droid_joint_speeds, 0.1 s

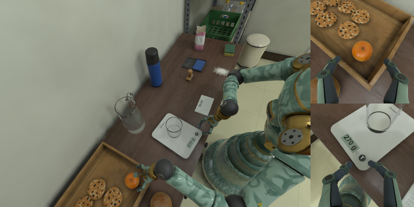R joints 59 9 -80 116 28 -82 138, 327 141 61, 42 46 -78, 74 -67 0, 26, tips 0 -22 97, 0 15 97. L joints 31 59 -11 88 -146 71 -50, 477 472 98, 56 39 -74, 57 -82 0, 74, tips 0 43 96, 0 -42 97. Torso joints 329. Camera 308 465 757, 36 -43 -83, -86 -49 -12

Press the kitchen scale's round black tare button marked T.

[0.00, 0.00, 0.00, 0.00, 0.00, 0.00, 0.00, 0.79, 0.000, 0.014, 0.000, 0.000, -0.014, 0.000, -0.04, 0.04, 0.03, 0.05, 0.04, 0.02, 0.01, 0.12, 0.000, 0.000, 0.000, 0.000, 0.000, 0.000, 0.000]
